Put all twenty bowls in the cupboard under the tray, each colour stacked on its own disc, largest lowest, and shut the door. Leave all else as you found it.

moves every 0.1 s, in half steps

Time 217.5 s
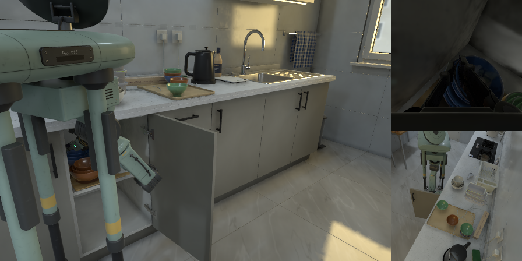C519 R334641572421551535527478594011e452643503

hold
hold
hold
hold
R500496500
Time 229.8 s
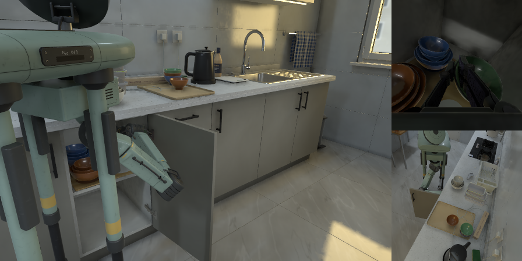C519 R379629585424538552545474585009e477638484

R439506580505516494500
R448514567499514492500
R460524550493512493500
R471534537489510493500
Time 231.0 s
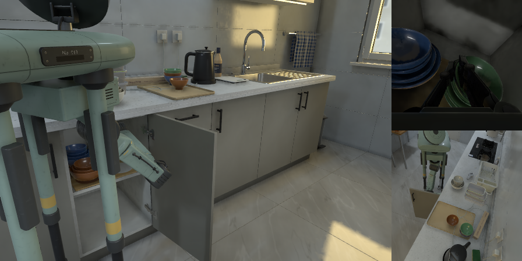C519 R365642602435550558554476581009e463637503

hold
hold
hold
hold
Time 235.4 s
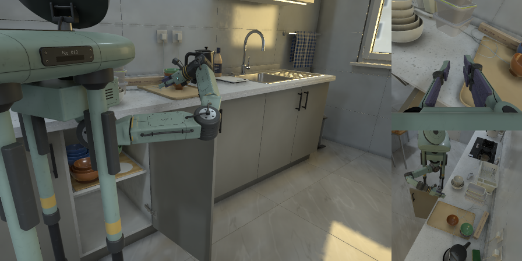C519 R462554586424544549543478587030e512569473

R522476611499510492500e477446584
R519478609499512492500
R519480607499512492500
R519486609499514494500
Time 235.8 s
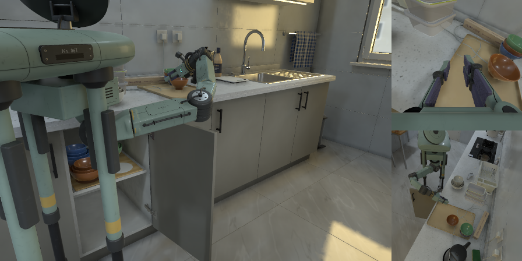C519 R467550609430548553548477585030e505558492

R522486613501516492500
R519488609501516492500
R517490603501516494500
R516494587501514494500
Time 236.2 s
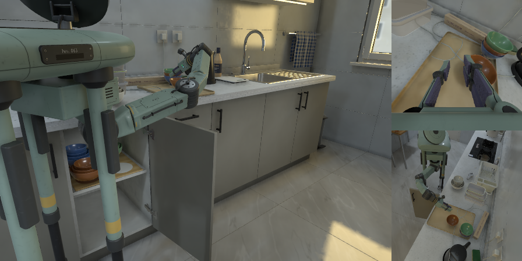C519 R471548631437551559555474580030e493551511

R512496569501514494500
R508498549
R505500532502508498500
R501500516
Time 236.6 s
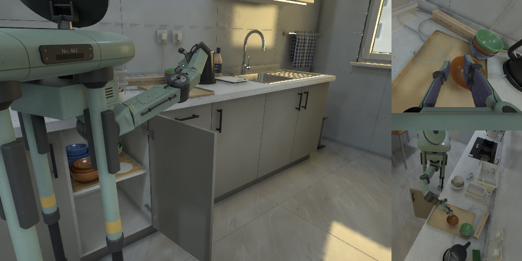C519 R472548640442552563559473576030e484548520

hold
hold
hold
hold
R491508507
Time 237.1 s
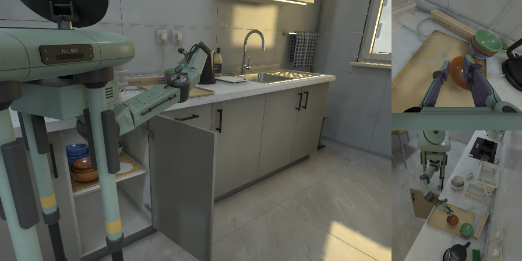C519 R472547640443552563559472576030e483548520

R481516514
R475526516
R475532514
R481536512
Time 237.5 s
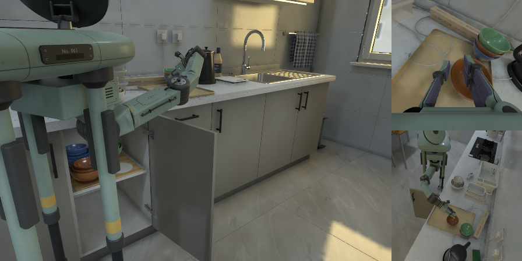C519 R467554644443552563559472576030e483551521

R487534509
R491528507
R492524505
R496516502
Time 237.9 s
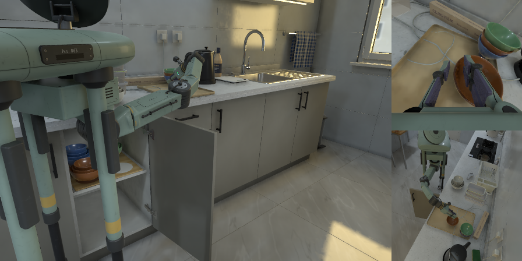C519 R465560645443552563559472576030e485555521

hold
hold
R500500500500500500470
hold
hold
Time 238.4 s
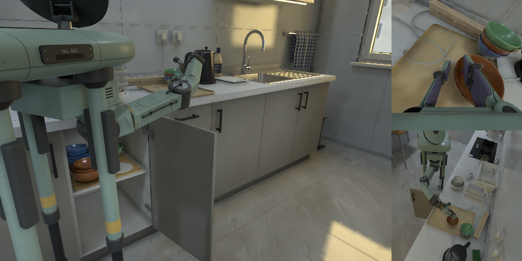C519 R465560645443552564559472576025e485555521

hold
hold
hold
hold
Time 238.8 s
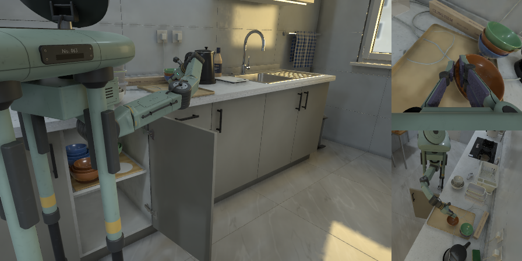C519 R465560645443552564559472576011e485555521

hold
hold
R500496500
R500492500
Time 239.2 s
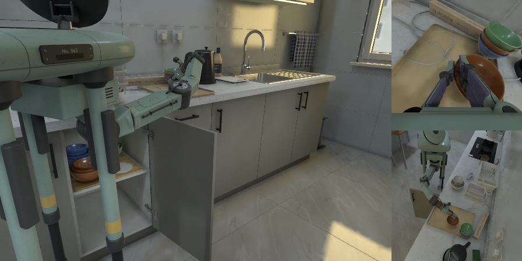C519 R465560645443552563559473576010e485555521

R500480500
R500470500
R500476500
hold
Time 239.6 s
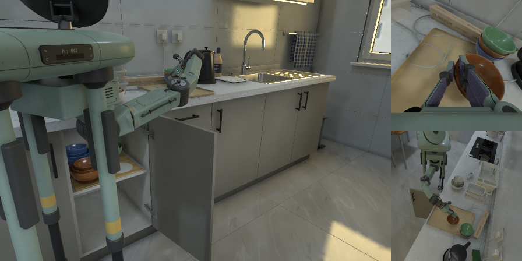C519 R465555645443552563559473576010e483552522

hold
R501484494
R501466484502498500500
R499460464502496500500
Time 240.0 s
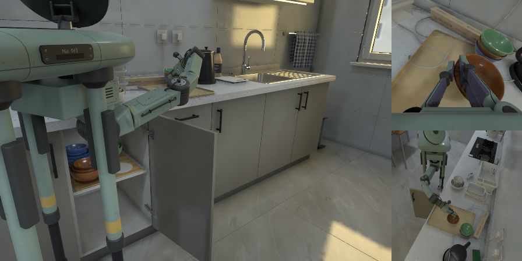C519 R465552644442552563559472576010e484551521

R497464446500494500500
R497472422500490500500
R496478402500488502500
R495484392500486502500e559508415
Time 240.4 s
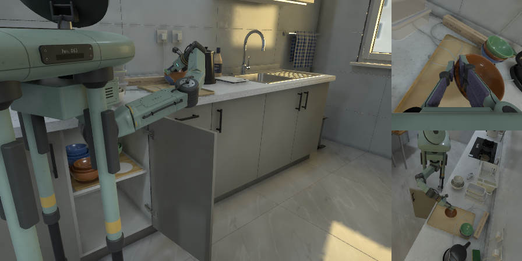C519 R464546628439551560555472579010e495551508

R494486390500484502500e551508413
R494488390500484502500
R492492390500486502500
R492498388500486500500
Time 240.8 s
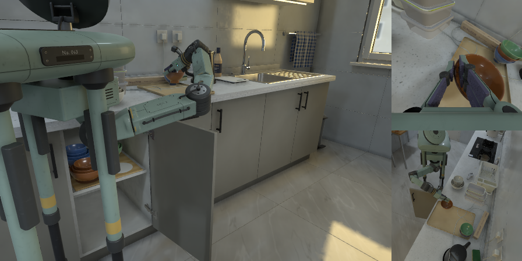C519 R463544604433550555547472584010e505553489

R492500390500484502500
R492504388500484502500
R490508390500484502500
R490512388500484502500e516530426
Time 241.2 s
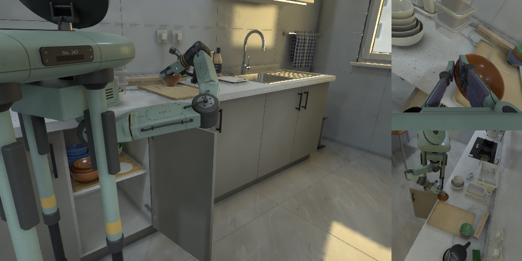C519 R461545580427549548539472588010e511560473

R490516390500484502500
R491522394500484502500
R489524395500484502500
R489532393500484502500
